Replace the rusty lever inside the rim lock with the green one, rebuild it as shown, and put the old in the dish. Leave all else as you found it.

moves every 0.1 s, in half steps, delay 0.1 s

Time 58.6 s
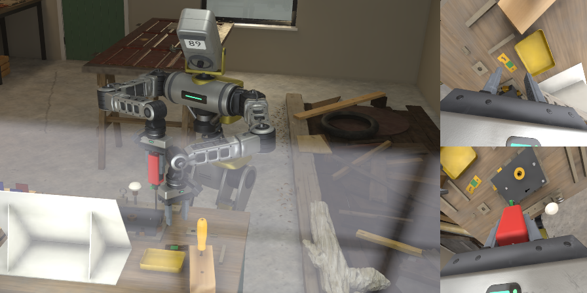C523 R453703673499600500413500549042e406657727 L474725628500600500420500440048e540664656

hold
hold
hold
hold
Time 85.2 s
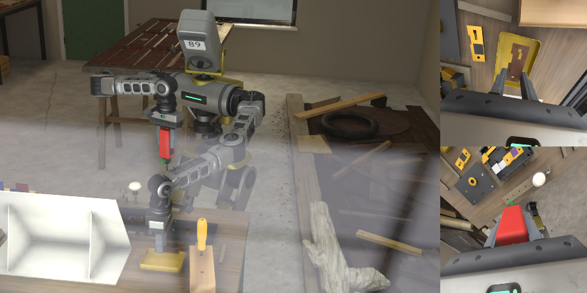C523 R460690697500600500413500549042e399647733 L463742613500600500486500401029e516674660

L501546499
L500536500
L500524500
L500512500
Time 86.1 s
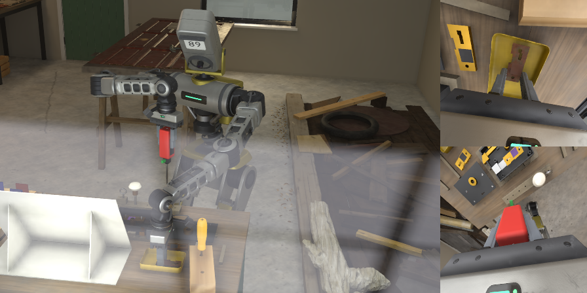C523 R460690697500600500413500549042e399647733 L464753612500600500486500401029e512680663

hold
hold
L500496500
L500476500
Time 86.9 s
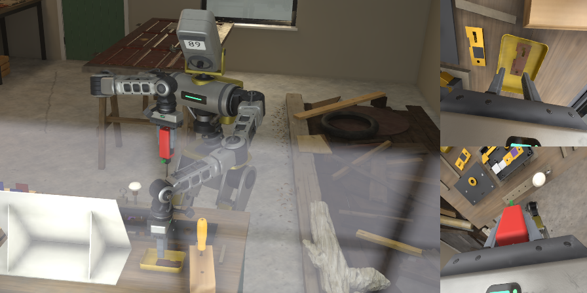C523 R460690697500600500413500549042e399647733 L464745616500600500488500401036e518676660

L519506588503484500500
L518514581503486500500
L513512559501490499500
L507508531500494500500
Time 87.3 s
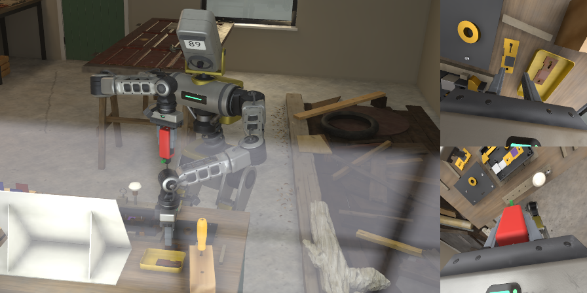C523 R460690697500600500413500549042e399647733 L468746633500600500498500400036e533674657

L502504514
hold
hold
hold
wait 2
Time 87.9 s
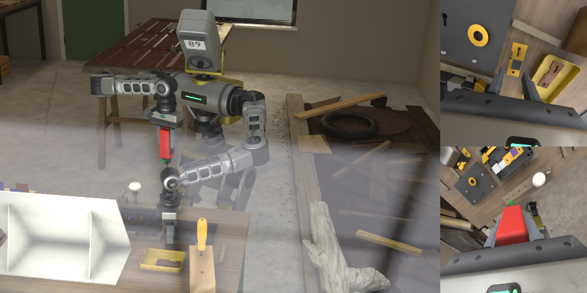C523 R460690697500600500413500549042e399647733 L468746635500600500500500400036e535675657

L499518499
L499534499
L501540499
L500532500500500500500
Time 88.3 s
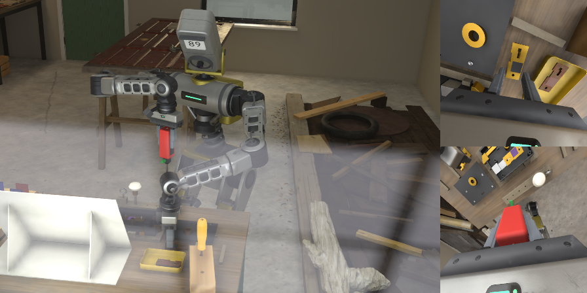C523 R460690697500600500413500549042e399647733 L468751635500600500500500400036e534676658

L500518500
hold
L500500500
hold
L500500500500500500464
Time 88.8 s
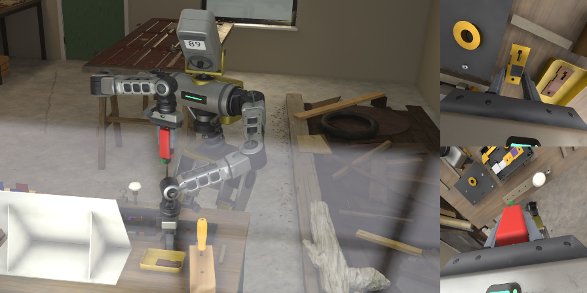C523 R460690697500600500413500549042e399647733 L468754635500600500500500400036e533679658

hold
hold
hold
L500496500
L500476500
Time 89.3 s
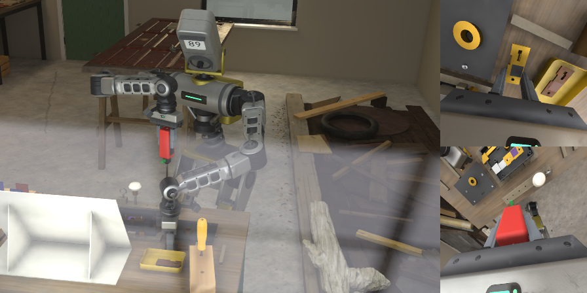C523 R460690697500600500413500549042e399647733 L468755635500600500500500400030e533679658

L499452501
L487432512e502464493
L471428524500502500500e489462494
L446450545500506500500e462476497
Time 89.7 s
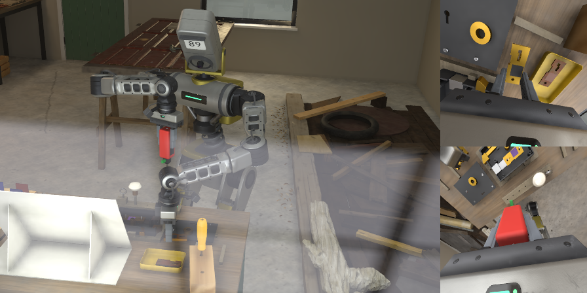C523 R460690697500600500413500549042e399647733 L466744637500600500500500400030e534674657

L427480562501508499500
L417496569501510499500
L415498570500508500500
L417500572500508500500
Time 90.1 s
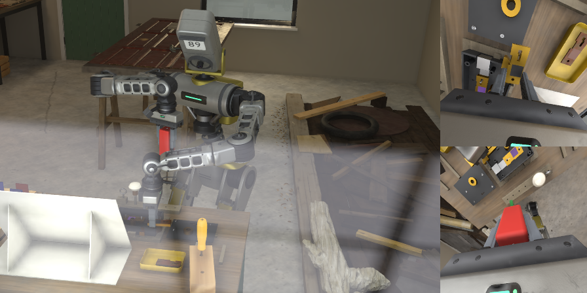C523 R460690697500600500413500549042e399647733 L451739650500600501494501400030e523672658

L418500571500508500500
L423500566499508501500e423500528
L431500558499508501500
L452508539
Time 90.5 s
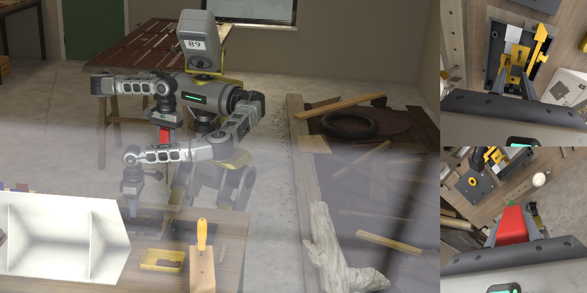C523 R460690697500600500413500549042e399647733 L434740664500600500488500401030e507674663

L474518522
L491514508
hold
hold
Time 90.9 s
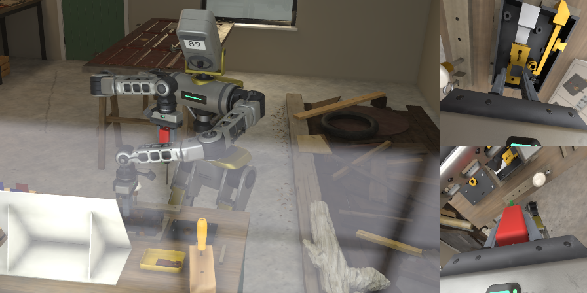C523 R460690697500600500413500549042e399647733 L428742669500600500487500401030e500675667

L500500500500502500500
hold
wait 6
L500502500
L500506500
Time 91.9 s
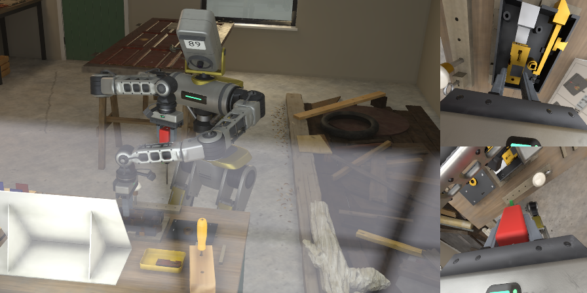C523 R460690697500600500413500549042e399647733 L428743669500600500486500401030e500675667

L500510500
L500510500
L501508501
L501508501
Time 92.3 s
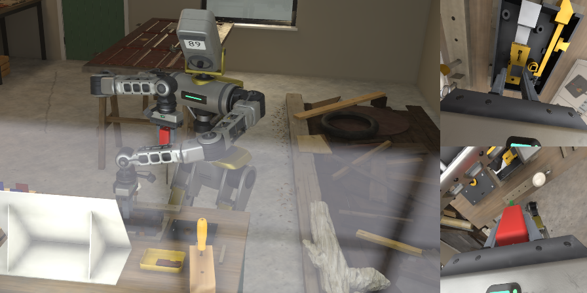C523 R460690697500600500413500549042e399647733 L428745669500600500486500401030e499676668

L500510500
L500510500
L500506500
L500502500
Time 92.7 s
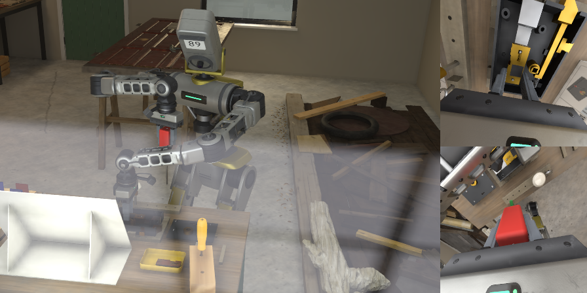C523 R460690697500600500413500549042e399647733 L429747669500600500486500401030e499677668

hold
hold
L500500500500500500518
hold
hold
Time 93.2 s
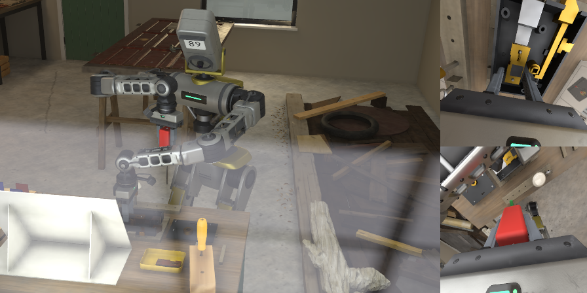C523 R460690697500600500413500549042e399647733 L429747669500600500486500401048e499678668

hold
L503488500
L507464499500502500500
L532458490500514500500
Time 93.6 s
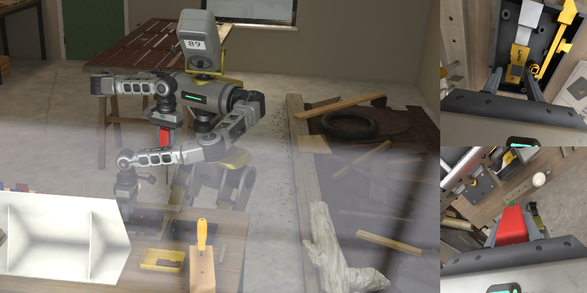C523 R460690697500600500413500549042e399647733 L429745669500600500486500401048e500677668

L572476480500530500500e571478462
L602494471500542500500
L614502470501546499500
L616506469501548499500
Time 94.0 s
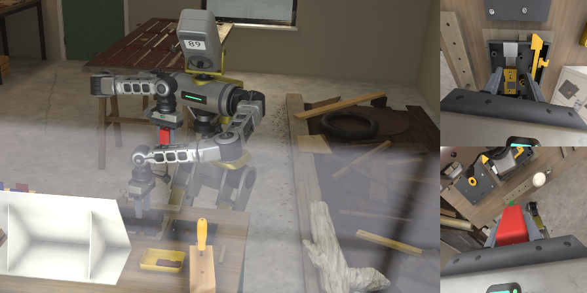C523 R460690697500600500413500549042e398647733 L445741664500600500463500407048e513673661

L616508469501550499500
L612508470500548500500e608486493
L609506470500544500500
L592504475500538500500
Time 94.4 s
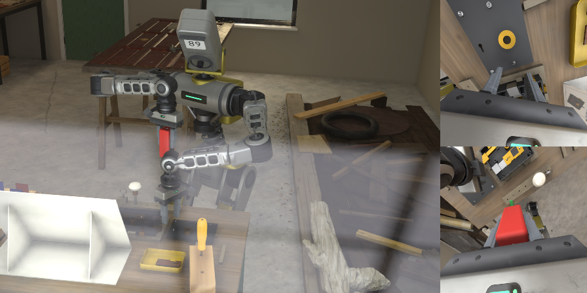C523 R460690697500600500413500549042e398647733 L469742658499600500433500426048e537671657

L567504484501528499500
L540502490500516497500
hold
L503500497
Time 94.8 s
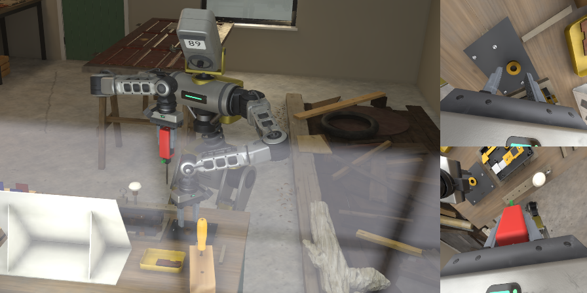C523 R460690697500600500413500549042e398647733 L482743654500600500421500439048e552670658

L499500499500500500500
hold
hold
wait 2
L501518501
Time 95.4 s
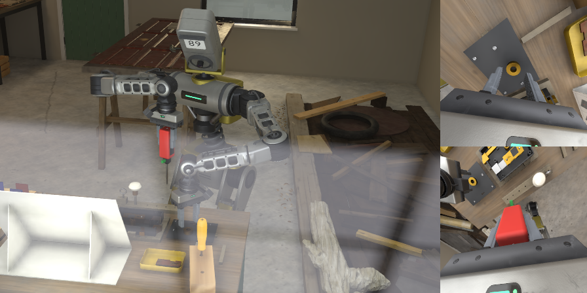C523 R460690697500600500413500549042e398647733 L482743654500600500420500439048e552670659

L500536503500502500500
L500542503
L500534500
L500520500
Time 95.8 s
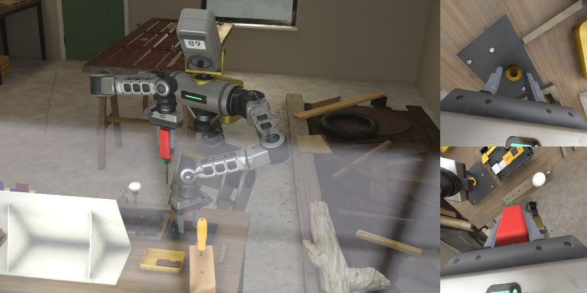C523 R460690697500600500413500549042e398647733 L482749654500600500420500440048e551673659

hold
L500500500
hold
L500500500500500500460
L500500500500500500460
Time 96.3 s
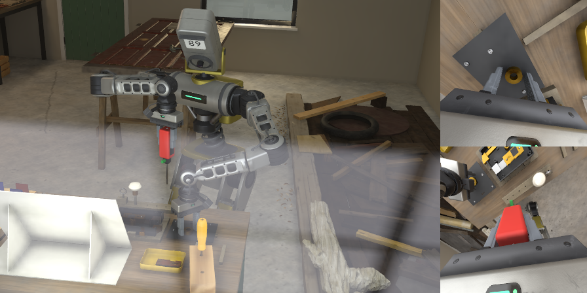C523 R460690697500600500413500549042e398647733 L482751654500600500420500440047e550674659

L500500500500500500466
hold
L500496500
L500482500
L500462500
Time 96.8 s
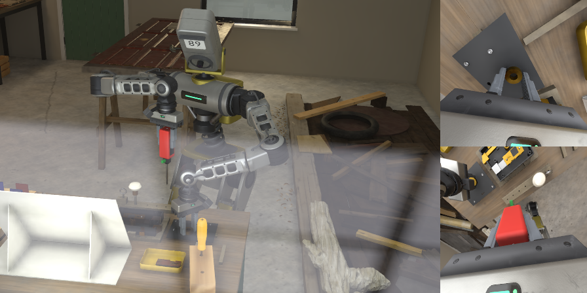C523 R460690697500600500413500549042e398647733 L482751654500600500420500440034e551674659

L497442500
L491430503e499470496
L467440503e476474492
L442458508e447486490
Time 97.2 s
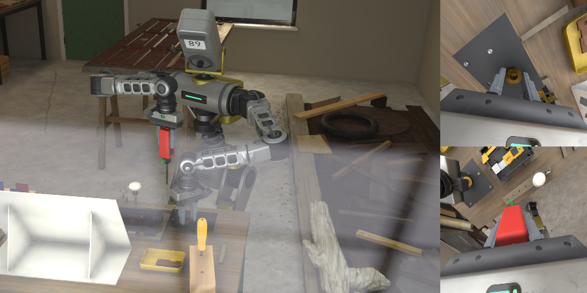C523 R460690697500600500413500549042e398647733 L481739654500600500420500440034e552669658

L425480510e428496490
L420490508e421502494
L422496510e422502498
L422496510e423500503
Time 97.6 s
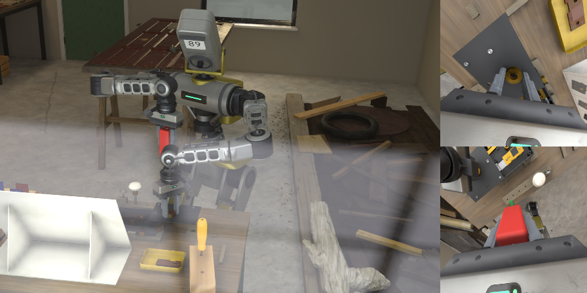C523 R460690697500600500413500549042e399647733 L465735656500600500420501440034e538668657

L420496508
L420494508
L422496510
L422498510
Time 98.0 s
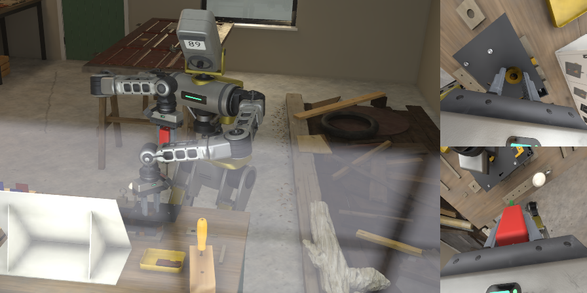C523 R460690697500600500413500549042e399647733 L448735658500600500420500440034e521669658

L432502509
L445506508
L469514504
L490518501
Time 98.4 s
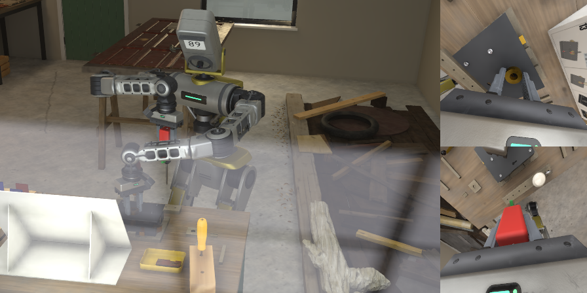C523 R460690697500600500413500549042e399647733 L434737660500600500420500440034e506671663

L501512499
hold
hold
L499496501
hold
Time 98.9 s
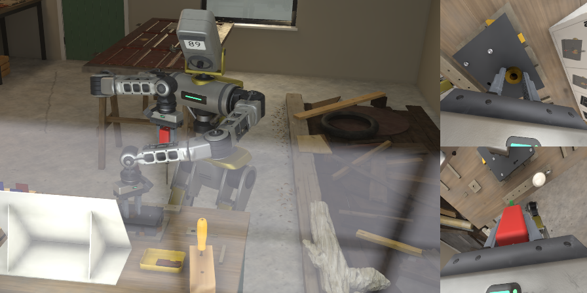C523 R460690697500600500413500549042e399647733 L434739660500600500420500440034e505672664

L500496500
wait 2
L501498501
L503500503
L503502503
L501502501
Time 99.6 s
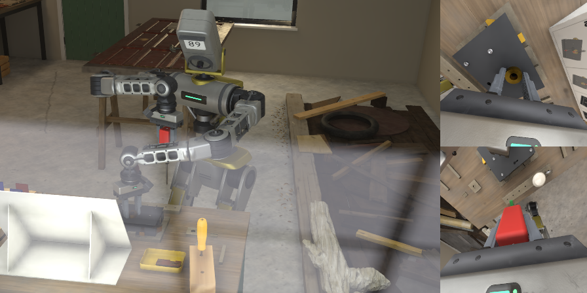C523 R460690697500600500413500549042e399647733 L434740660500600500420500440034e505673664

L500502500
L500500500
L500500500
L500500500
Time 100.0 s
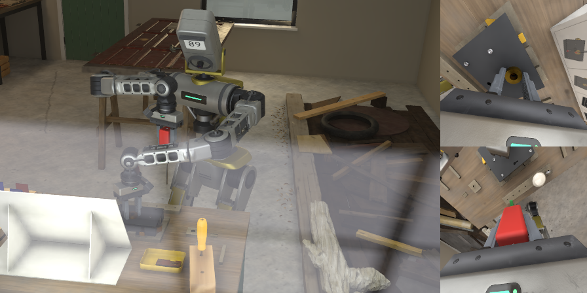C523 R460690697500600500413500549042e399647733 L434741660500600500420500440034e505673664

L500500500
hold
hold
hold
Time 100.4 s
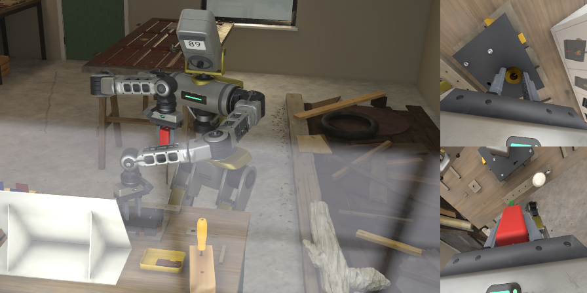C523 R460690697500600500413500549042e399647733 L434741660500600500420500440034e505673664

L499498501
hold
L499500501
L500502500
L501504501
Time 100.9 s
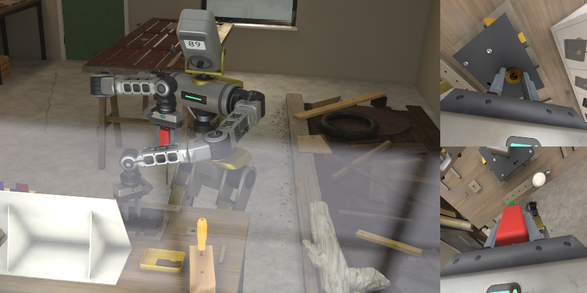C523 R460690697500600500413500549042e399647733 L433742660500600500420500440034e504674665

L501502501
hold
hold
L500502500500500500540
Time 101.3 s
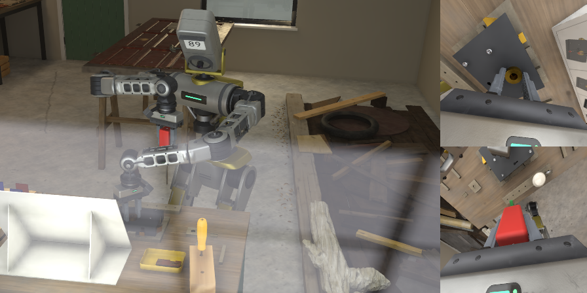C523 R460690697500600500413500549042e399647733 L433743660500600500420500440034e504674665

L500502500500500500540
L500500500500500500540
L500500500500500500516
hold
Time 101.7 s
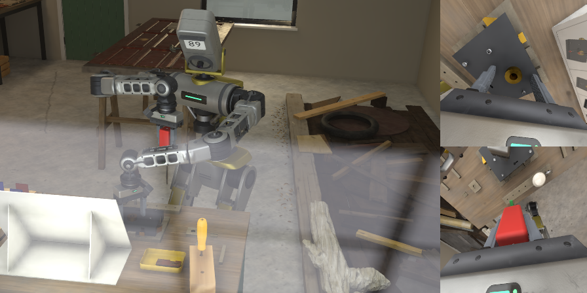C523 R460690697500600500413500549042e399647733 L433743660500600501420500440087e504674665

hold
L501496501
L503474500501500501500e507482493
L507448499505498509500e525468483
L521436497518492522500e568480470
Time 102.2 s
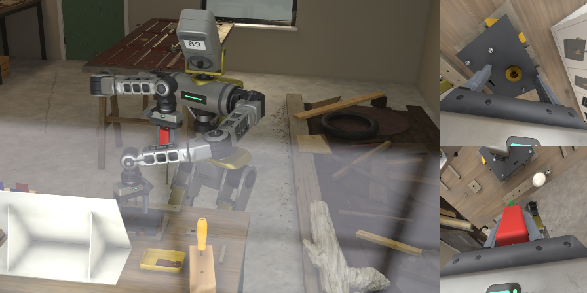C523 R460690697500600500413500549042e399647733 L434739660499600501420500440090e505673664

R499498496 L534438493527488535500e605500466
R494502473500502500500 L541444492534486542500e621512472
R485506446500504500500 L541446492537486542500
R475510414500508500500 L541446492538486541500
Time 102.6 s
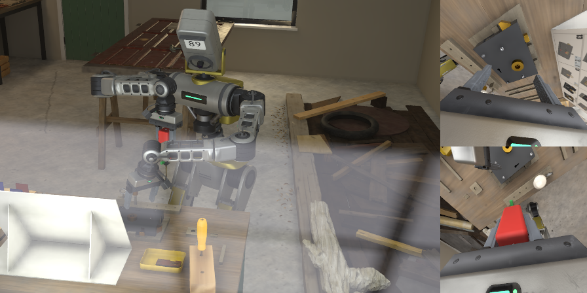C523 R459690694500600500414500550042e399647733 L441726659472594520427493432090e524671658

R469512393499510501500 L541444492541488541500
R467514386499510501500 L544444492541488541500
R469514390499510501500 L544444492541490538500
R475510414 L541444492541490538500
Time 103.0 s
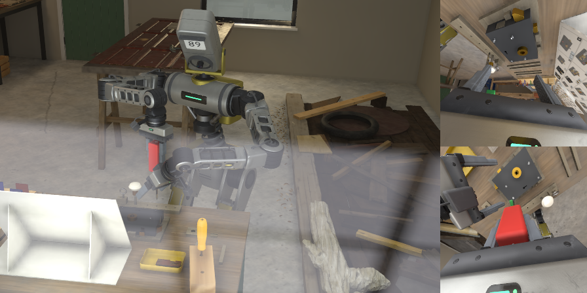C523 R452693671500600501417499556042e406649728 L450714657444572540436493423090e547677659

R481506441497504500500 L531450498541492536500e554522520
R491502470 L504474516531494528500e522522512
L472502531519498518500
L459518535510500507500
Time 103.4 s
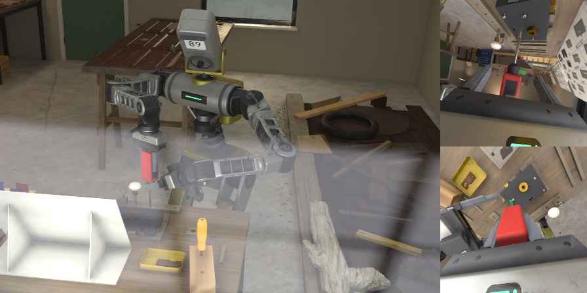C523 R449695660500600500419500558042e415650723 L454706658427545552441499419090e558682663

R500496500 L465518530
L485512525
L503506521
L512502516
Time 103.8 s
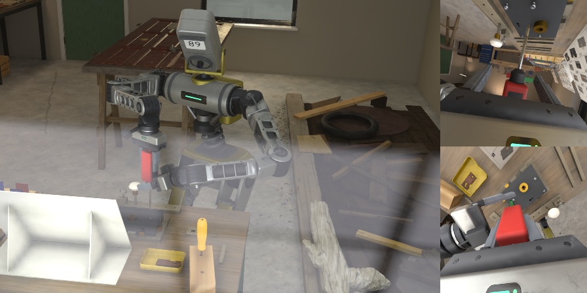C523 R449695660500600500419500558042e415650723 L448709664427542553441500419090e555686663

L511498515
L507498510
hold
L495500494
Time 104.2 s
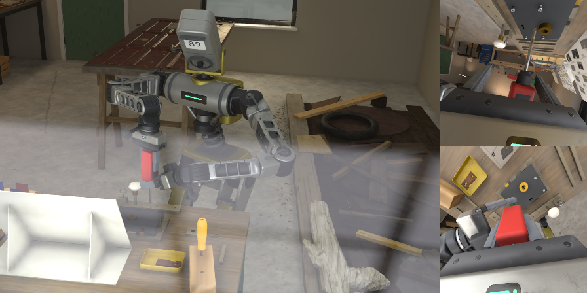C523 R449695660500600500419500558042e415650723 L450709667427542553441500419090e558686664

L494498481
L510486466
L530476453
L546470452e520476498
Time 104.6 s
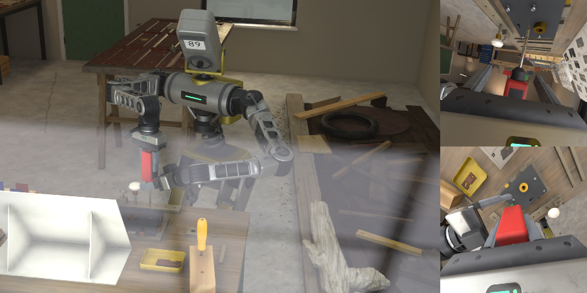C523 R449695660500600500419500558042e415650723 L451707661427542553441500419090e556685663

L548472461
L531482477
L510494493
R499498501
